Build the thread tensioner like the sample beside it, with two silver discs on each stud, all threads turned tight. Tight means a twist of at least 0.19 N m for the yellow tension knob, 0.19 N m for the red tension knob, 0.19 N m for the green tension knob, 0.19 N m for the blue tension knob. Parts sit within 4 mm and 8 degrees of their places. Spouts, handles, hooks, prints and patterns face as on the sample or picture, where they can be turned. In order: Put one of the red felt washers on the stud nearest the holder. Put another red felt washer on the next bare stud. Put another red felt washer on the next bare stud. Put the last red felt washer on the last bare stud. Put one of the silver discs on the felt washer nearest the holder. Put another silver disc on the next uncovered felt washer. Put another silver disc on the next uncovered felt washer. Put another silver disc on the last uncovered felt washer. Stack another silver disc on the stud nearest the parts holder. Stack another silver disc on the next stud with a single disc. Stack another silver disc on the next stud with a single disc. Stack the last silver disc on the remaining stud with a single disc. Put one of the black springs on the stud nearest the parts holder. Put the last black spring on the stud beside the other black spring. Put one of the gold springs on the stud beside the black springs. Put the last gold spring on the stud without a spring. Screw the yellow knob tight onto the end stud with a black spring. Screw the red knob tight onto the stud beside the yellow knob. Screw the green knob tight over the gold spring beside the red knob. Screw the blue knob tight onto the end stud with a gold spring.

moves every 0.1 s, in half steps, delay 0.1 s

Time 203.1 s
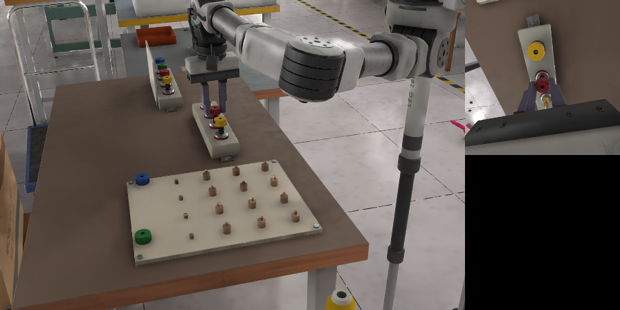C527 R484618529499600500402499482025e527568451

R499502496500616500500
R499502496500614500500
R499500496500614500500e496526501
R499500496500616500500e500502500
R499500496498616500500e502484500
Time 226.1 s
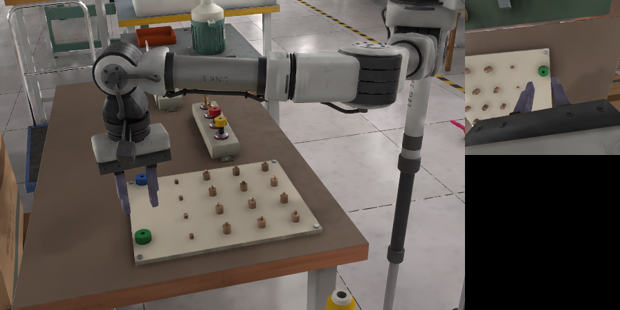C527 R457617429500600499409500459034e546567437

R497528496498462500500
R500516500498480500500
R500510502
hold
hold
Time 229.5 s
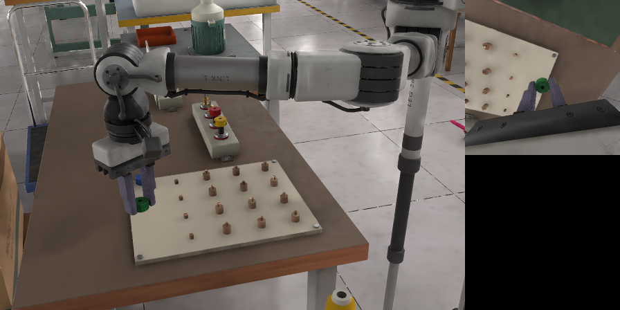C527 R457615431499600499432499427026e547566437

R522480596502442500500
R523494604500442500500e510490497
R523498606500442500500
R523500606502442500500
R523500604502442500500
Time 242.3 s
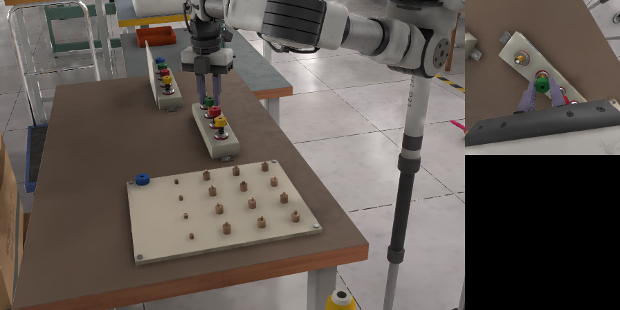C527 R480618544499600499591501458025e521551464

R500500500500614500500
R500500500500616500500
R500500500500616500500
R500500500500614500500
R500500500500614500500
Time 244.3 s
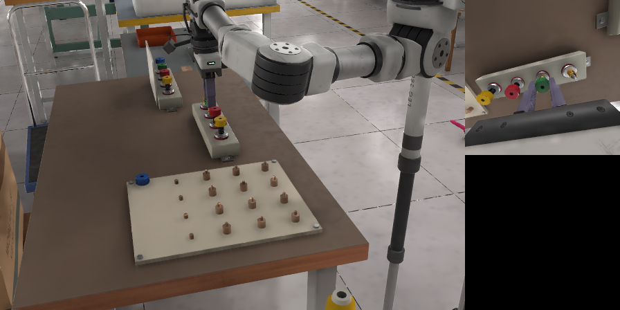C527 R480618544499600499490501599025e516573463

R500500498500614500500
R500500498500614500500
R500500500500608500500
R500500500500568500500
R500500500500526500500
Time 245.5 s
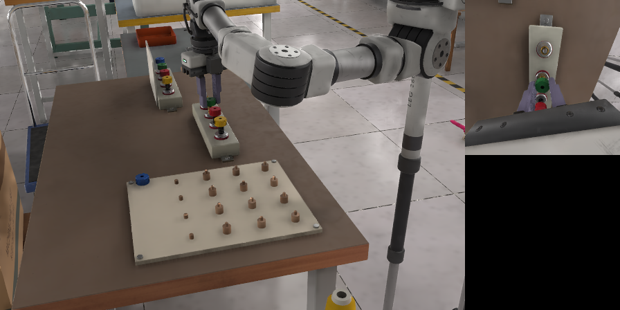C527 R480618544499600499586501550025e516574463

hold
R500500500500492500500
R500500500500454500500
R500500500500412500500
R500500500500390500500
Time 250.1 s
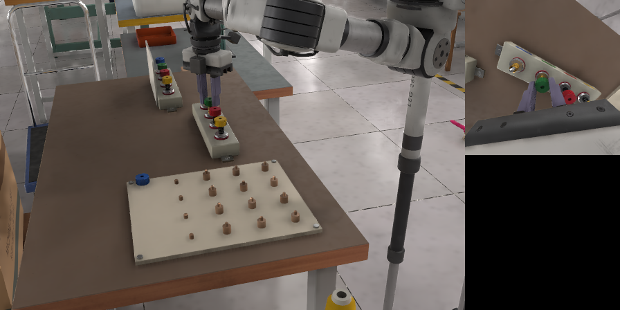C527 R480618544499600499575500434025e521552464

R500500500500612500500e493534493
R500500500500612500500
R500500500500610500500
R500500500500610500500
R500500500500610500500
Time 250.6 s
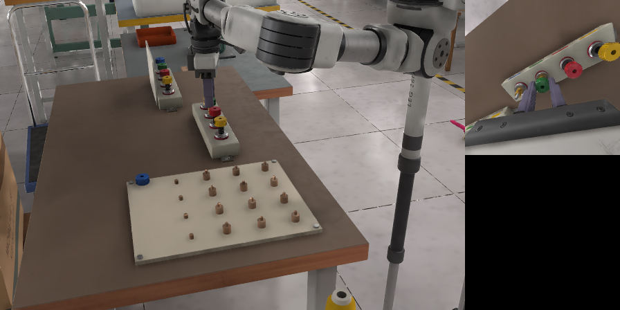C527 R480618544499600499484499401025e519560463

R500500500500610500500
R500500500500612500500
R500500498500612500500
R500500498500610500500
R500500498500610500500
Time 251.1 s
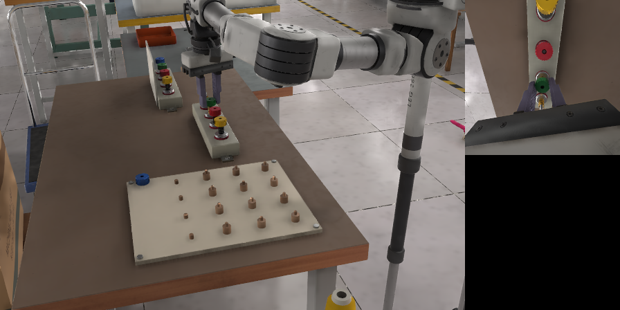C527 R480618544499600500408499461025e518565463

R500500498500610500500
R500500498500610500500
R500500498500610500500
R500500498500612500500e495520505
R500500498498612500500
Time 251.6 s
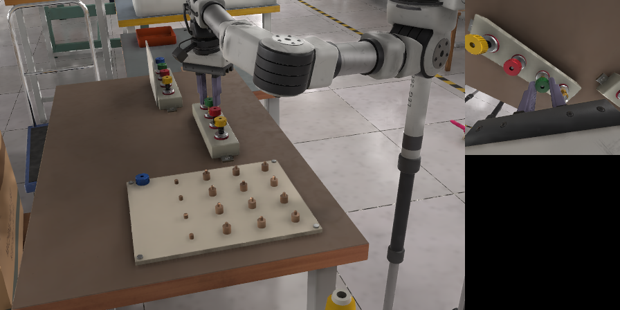C527 R480618544499600500418499557025e517570462

R500500498498610500500
R500500498498610500500
R500500498498610500500
R498500498498610500500
R498500498498610500500e502480500
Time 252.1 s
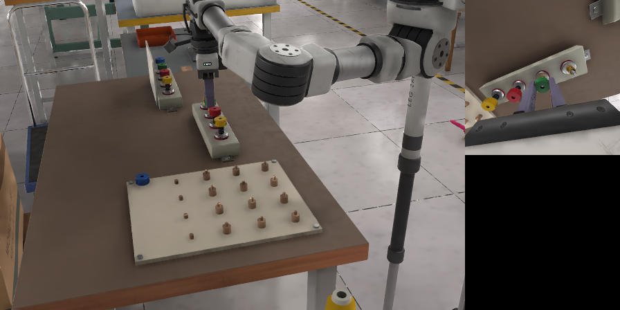C527 R480618544500600500504500600025e517574463

R498500498500612500500
R498500498500608500500
R498500500500588500500
R500500500500564500500
R500500500500536500500
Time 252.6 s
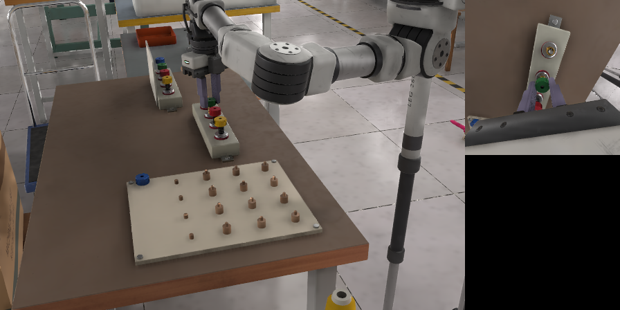C527 R480618544500600499581501559025e517573463

hold
hold
hold
R500500500500500500510
R500500500500500500508
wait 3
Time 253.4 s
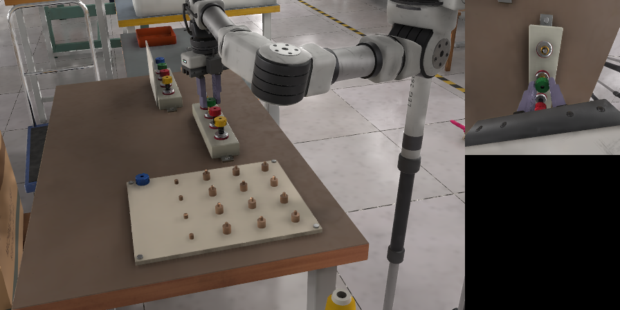C527 R480618544500600499586501551031e516574463

hold
R500500500500476500500
R500500500500432500500
R500500500500398500500
R500500500500386500500
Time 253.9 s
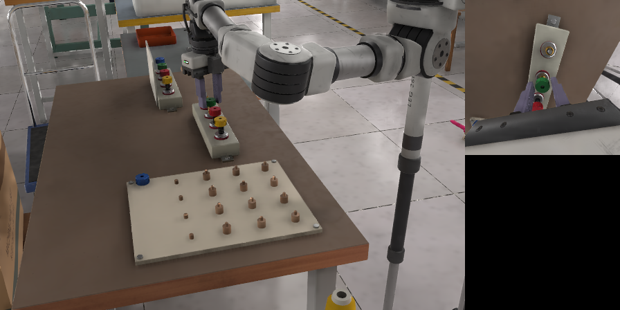C527 R480618544500600499573501568033e517573463

R500500500500384500500
R500500500500386500500
R500500500500410500500
R500500500500454500500
hold
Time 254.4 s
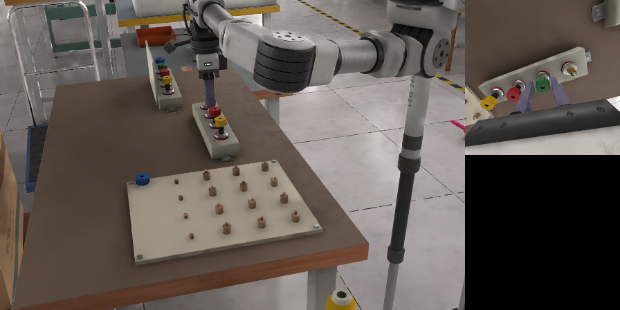C527 R480618544499600499484500599033e517568463

hold
R500500500500502500483
hold
hold
hold
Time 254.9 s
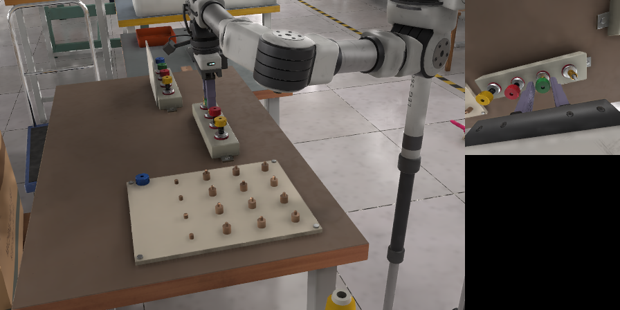C527 R480618544499600500479500598027e518568463

hold
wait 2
R500500500500504500500
R500500500500518500500
R500500500500538500500
R500500500500554500500
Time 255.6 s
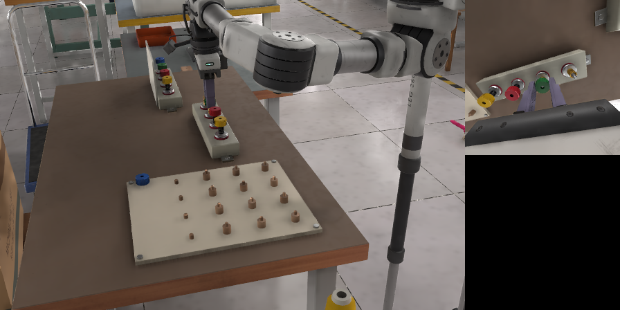C527 R480618544499600500488500599026e517568463

R500500500500560500500
R500500498500562500500
R500500498500562500500
R500500498500548500500
R500500500500526500500
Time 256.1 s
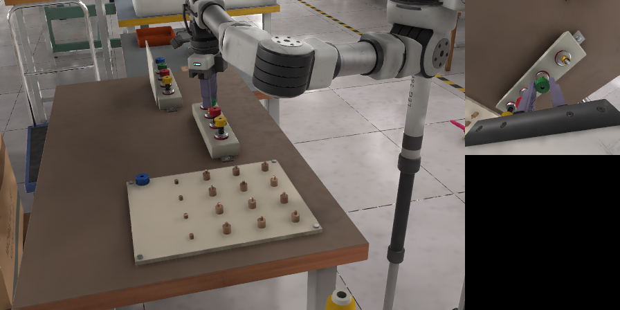C527 R480618544499600499538501592026e517570463

hold
hold
R500500498500504500510
R500500498500504500508
hold
R500500500
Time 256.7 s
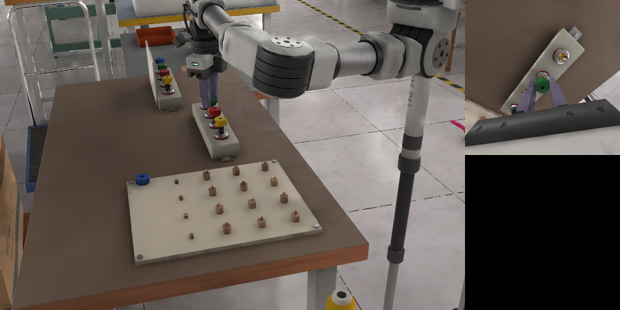C527 R480618544499600499544501590034e517571463

hold
hold
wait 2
R500490500
R500480500
R497468494
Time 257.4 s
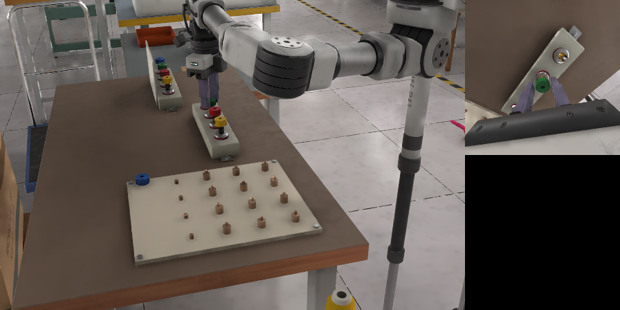C527 R480618544500600499545501589034e517570463

R492464483498496500500
R483472462498482500500
R472486443500462500500
R464496428502438500500
R463502422500418500500
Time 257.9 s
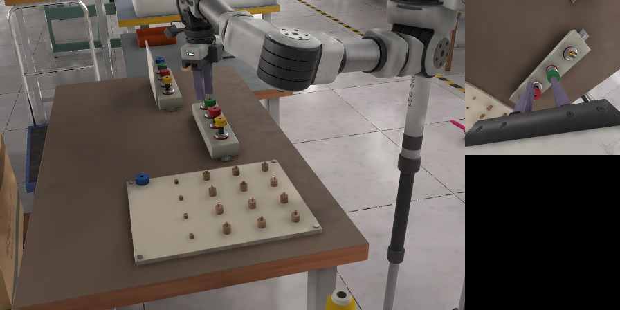C527 R477611537499600499532501595034e520567460

R463504420500408500500e530502466
R461504421500406500500e528500470
R460504419500406500500
R463504420498406500500
R463504420498406500500
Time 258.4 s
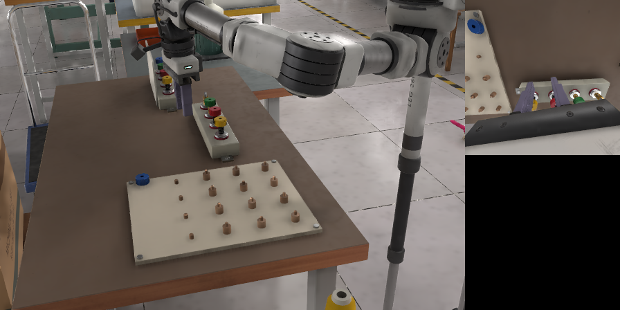C527 R467612516500600500453500588034e528566451

R461504421500406500500
R461504421500408500500
R461504421500408500500
R463504420498406502500
R463504420498406502500
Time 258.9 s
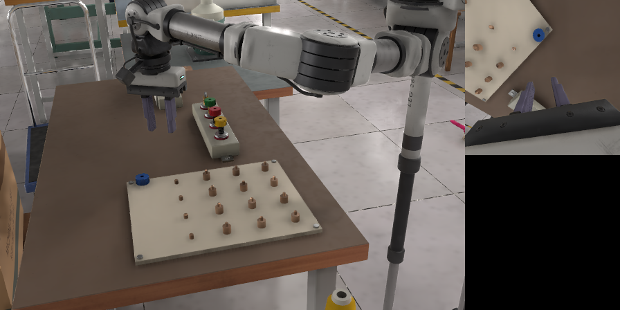C527 R457612494500600500403500523034e533564447

R466514428500406500500
R469524440500406500500
R481534462498408500500
R491538481498410500500
R497534492500426500500
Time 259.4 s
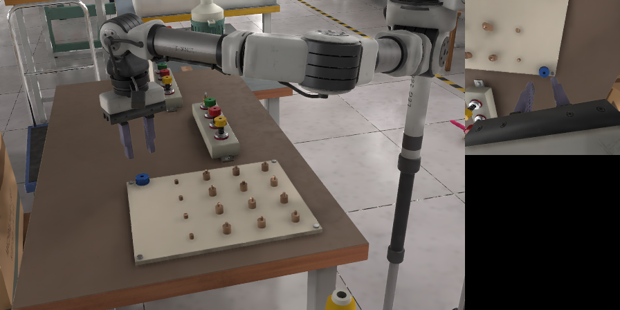C527 R449617477500600499419499441034e533564446

R500524498500448500500e501514496
R500516500500472502500
R500510502
hold
hold
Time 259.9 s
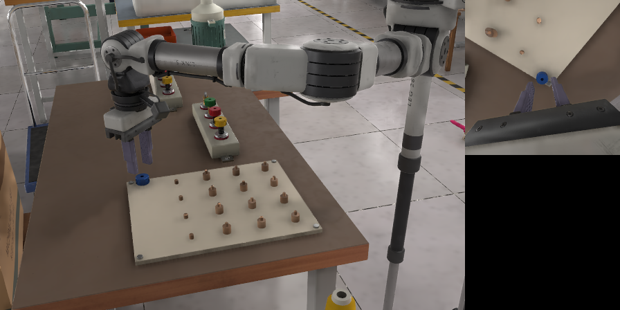C527 R449623476499600499450499413034e534567446

hold
R500508500
R500518500
R500526500
R500524500
R500522502
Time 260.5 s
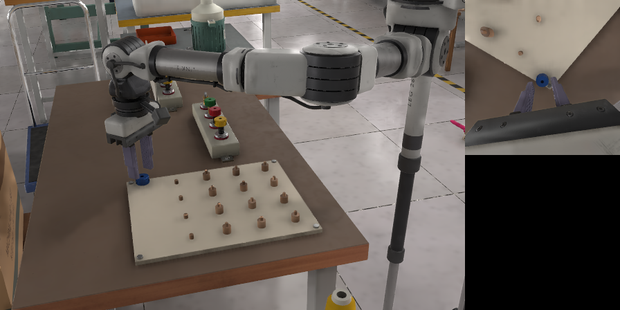C527 R449627476499600499450499413034e533569445

R500518502
R500514500
R500508500
R500504500
hold
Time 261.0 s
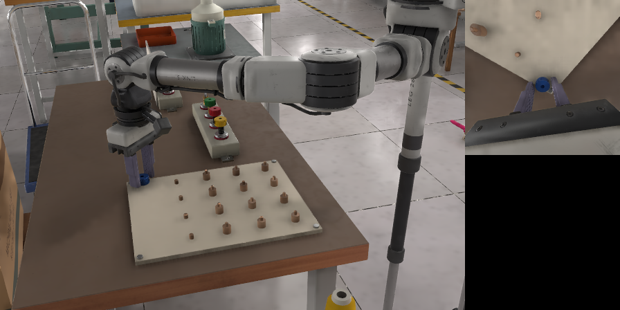C527 R449631476499600499450499413034e533571445

hold
hold
R500500500500500498487
hold
hold
hold
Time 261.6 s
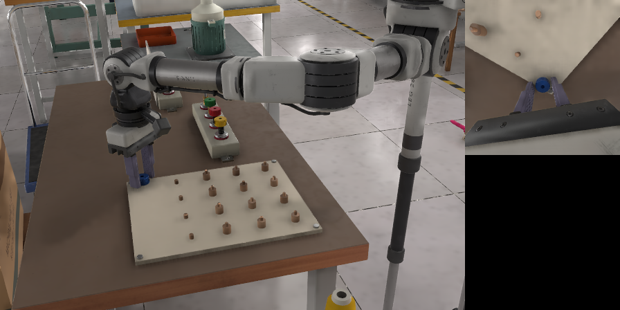C527 R449631477500600499450499414034e533571445

hold
hold
R500496500
R500490500500500500493
R500478500500500500504
R500466498
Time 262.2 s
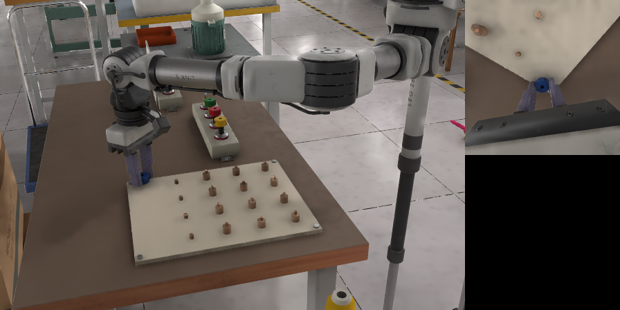C527 R449630477500600499450499413026e533570445

R500450500500494500500
R503434504500482500500
R509428523500466500500
R520436554500450500500
R528456583500440500500
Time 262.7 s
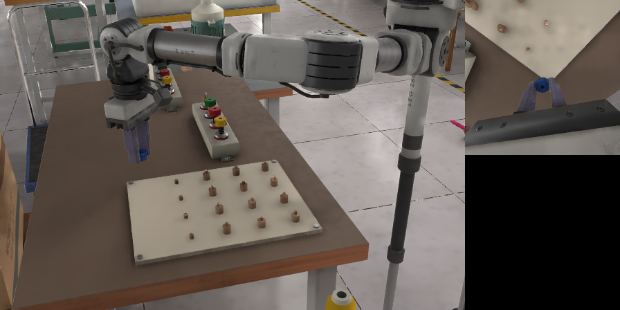C527 R449616478499600499462499408026e534563447

R534480598500438500500
R537494604500438500500
R537498606500436500500
R537498606500436500500
R537498604502436500500
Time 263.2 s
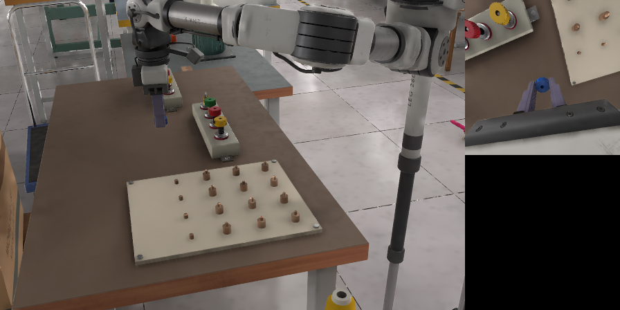C527 R458610503499600499517499401026e531554451

R537498604502436500500
R539498604500436498500e469494539
R537498606500436498500e461508542
R537498604502436500500e464500547
R536498598500436500500e465500549
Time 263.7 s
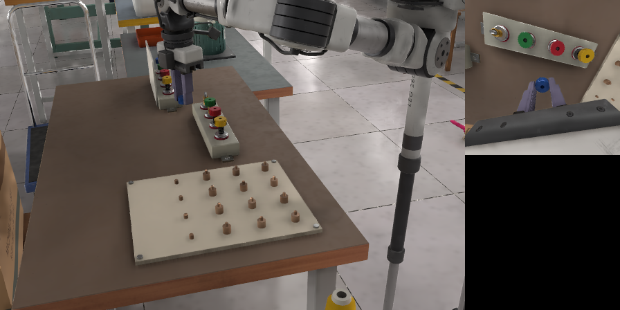C527 R467610531499600499568500427026e523551461

R533498592500436500500e465508549
R527502581500436500500e470502547
R523504565500436500500
R517508548500442500500
R510512531500456500500
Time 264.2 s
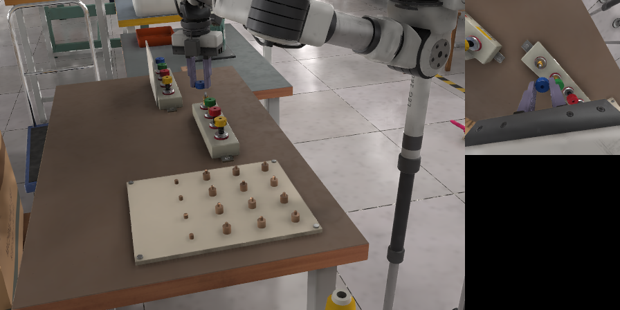C527 R475610554499600499597500476026e516550474

R504514516502474500500
R503510506502488500500
R500506502
hold
hold
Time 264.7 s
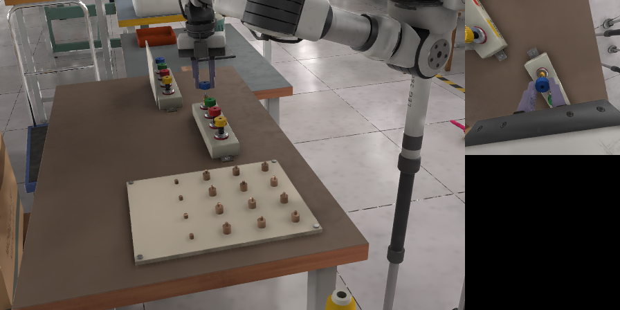C527 R477613559499600500600501498026e514549477

hold
R500502498500498500500
R500508498500492500500
R500512498498492500500
R500512500
R500510500500498502500
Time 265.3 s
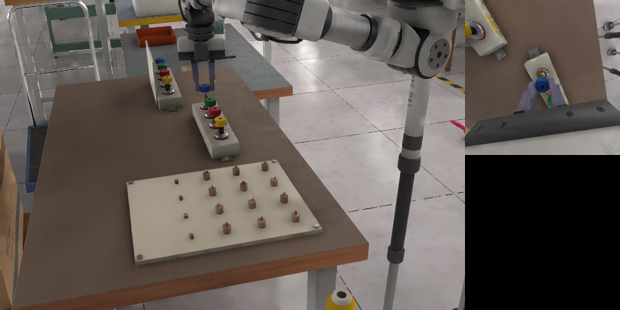C527 R476614558499600499600501502026e514549477

R500510500
R500512500
R500514500
R500512500
R500512498
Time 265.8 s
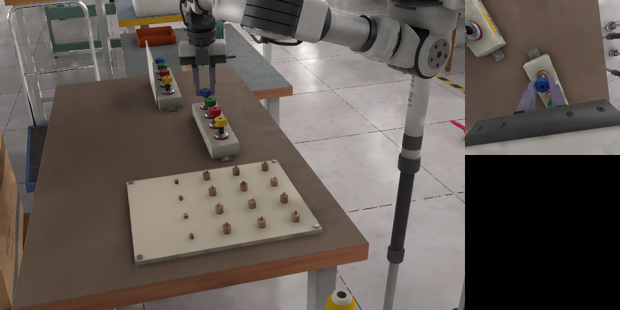C527 R477617559499600499600501503026e514550477

R500514498
R500500500
hold
hold
hold
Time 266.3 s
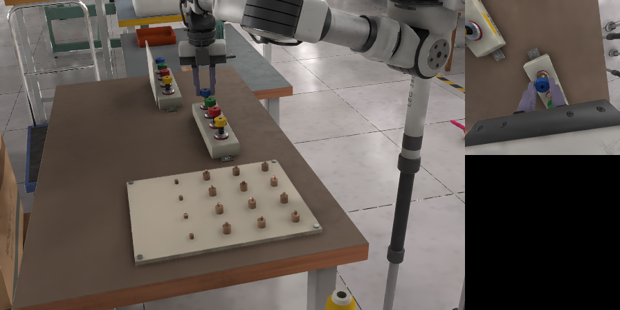C527 R477617559499600499600501503026e514550477

hold
hold
R500502498500546500490
R500502498500594500500
R500502498500614500500
R500502498498614500500
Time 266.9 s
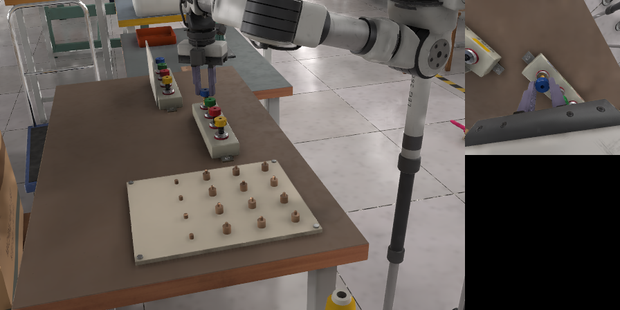C527 R477617559498600500592501461025e513552477

R500502498498614500500
R500502498500616500500
R500502498500616500500
R500502498498614500500
R502502498498614500500
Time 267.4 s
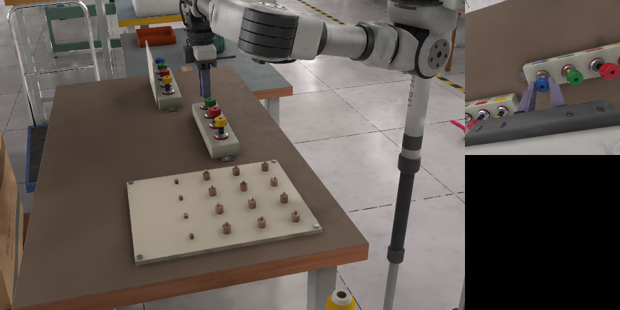C527 R476617559499600500513500401025e512559476

R502502498500614500500e495526497
R502502498500616500500
R502502498498616500500
R501502496500614500500
R499502496500614500500
